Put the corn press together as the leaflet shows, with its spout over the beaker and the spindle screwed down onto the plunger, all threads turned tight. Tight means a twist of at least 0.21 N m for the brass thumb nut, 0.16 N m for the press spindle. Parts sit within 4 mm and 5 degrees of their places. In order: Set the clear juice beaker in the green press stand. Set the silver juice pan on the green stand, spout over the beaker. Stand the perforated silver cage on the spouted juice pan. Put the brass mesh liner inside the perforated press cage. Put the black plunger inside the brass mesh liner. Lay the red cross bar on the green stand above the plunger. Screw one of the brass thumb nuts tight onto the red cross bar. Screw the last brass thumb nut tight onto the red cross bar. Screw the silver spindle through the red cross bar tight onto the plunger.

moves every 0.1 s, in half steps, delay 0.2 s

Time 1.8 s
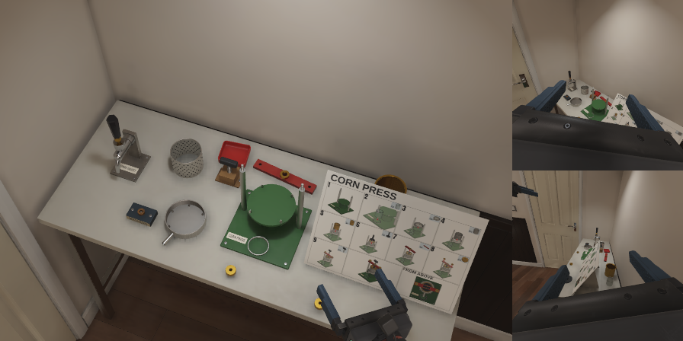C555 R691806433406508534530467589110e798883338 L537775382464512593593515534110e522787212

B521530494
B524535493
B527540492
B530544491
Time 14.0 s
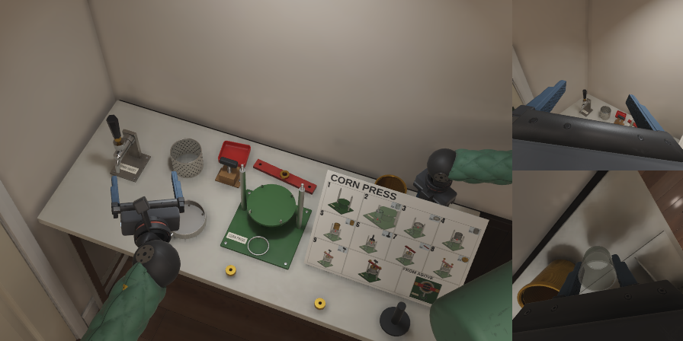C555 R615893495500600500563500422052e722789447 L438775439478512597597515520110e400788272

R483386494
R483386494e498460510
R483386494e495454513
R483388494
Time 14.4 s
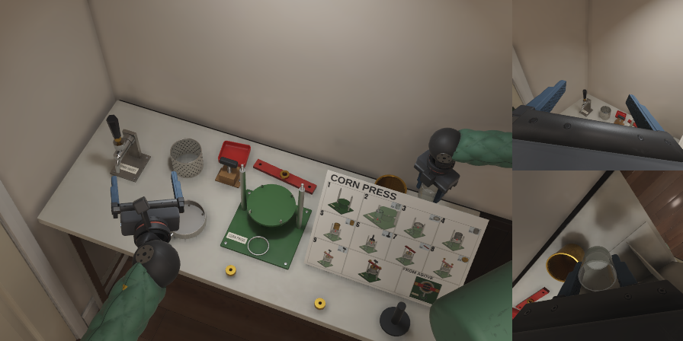C555 R611870494500600500563500422052e724780447 L438775439478512597597515520110e400788272

R481390493
R479390492
R472400490
R460416488e467472526
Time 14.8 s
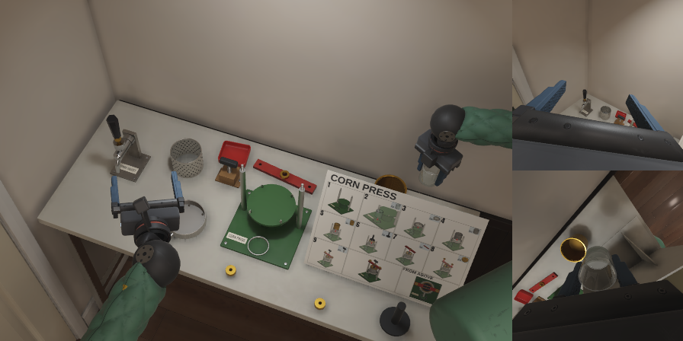C555 R607848493500600500563500422052e724771449 L438775440478512597597515520110e399788272

R440438483e450476537
R425460479
R407480475
R397492473
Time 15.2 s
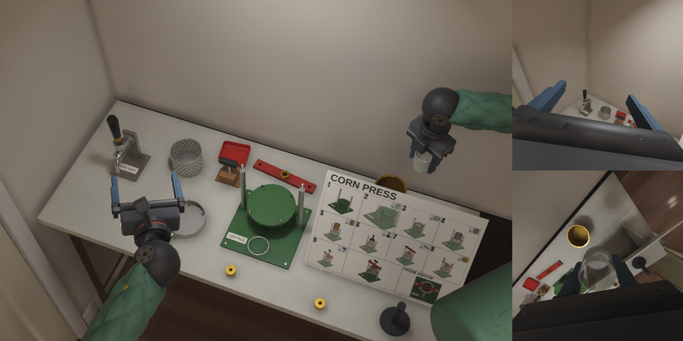C555 R595834490500600500563500422052e716766455 L438775439478512597597515520110e399788272

R392498469e401510551
R396498469e400506547
R396496469e397506543
R396498469e396508539
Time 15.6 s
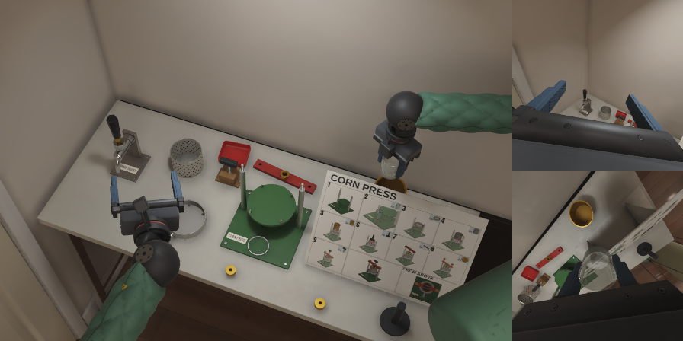C555 R573833485500600500563500422052e698767465 L437775440478512597597515520110e399788272

R392496469
R392498469
R396498471
R396498471e384510522
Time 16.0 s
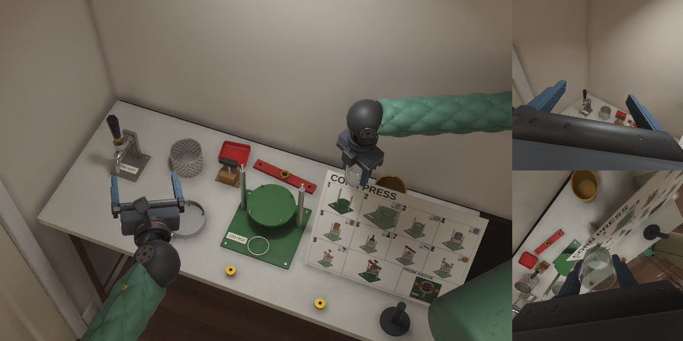C555 R550834479500600500563499422052e677769472 L437775439478512597597515520110e399788272

R400504472e388508517
R403514473e390516511
R417532476e407528504
R431552479e417538500
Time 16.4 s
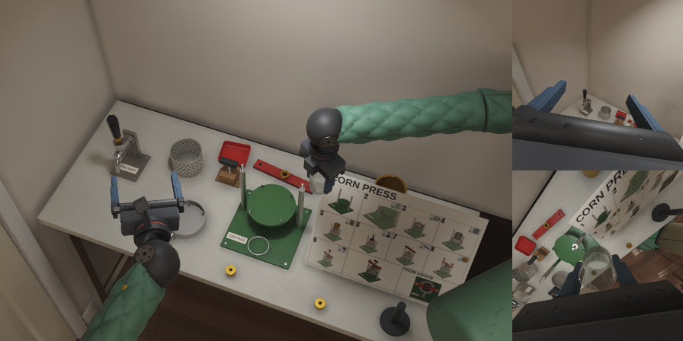C555 R528835474500600499563499422052e655771476 L437775440478512597597515520110e399788272

R441574481e423548495
R450588484e431554492
R452598485
R454598485
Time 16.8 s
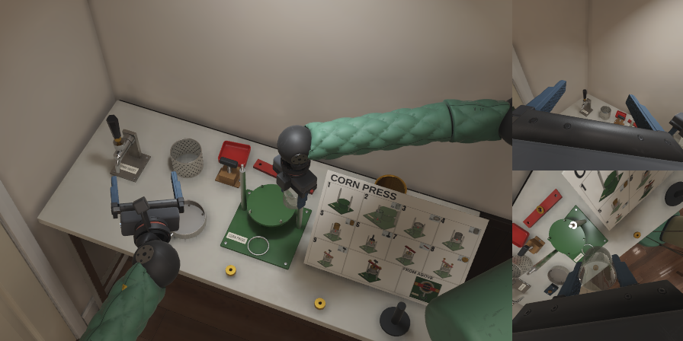C555 R515850470500600499563499422052e641779475 L438775439478512597597515520110e399787272

R454598485
R454596485e433558480
R454598485e430558477
R455596488e433558474
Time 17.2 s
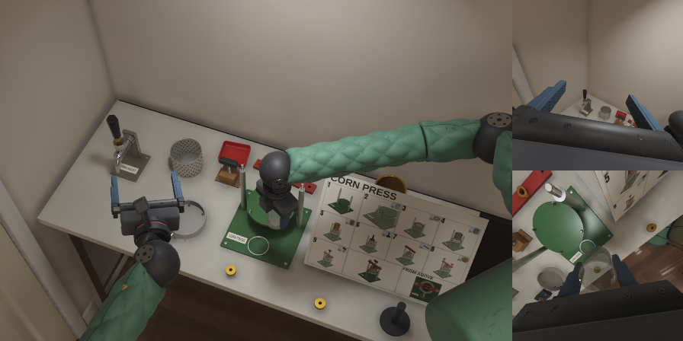C555 R505871467500600499563499422052e629791472 L437775439478512597597515520110e399788272

R457596491e434560470
R463590497e439556469
R477576511e452546474
R491568524e468540478
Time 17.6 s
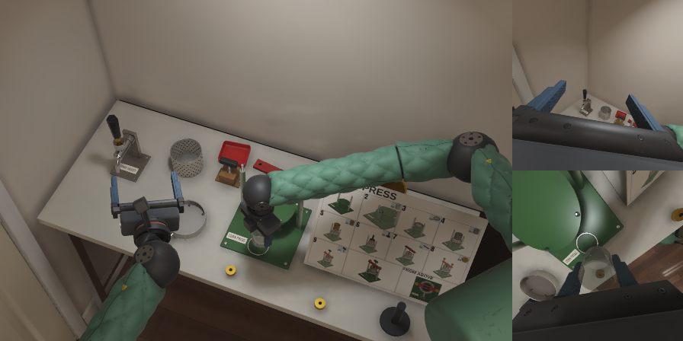C555 R495891466500600499563499422052e618802467 L437775439478512597597515520110e399787272

R503550533e478530484
R510538531e486524486
R509522522e484516490
R507514511
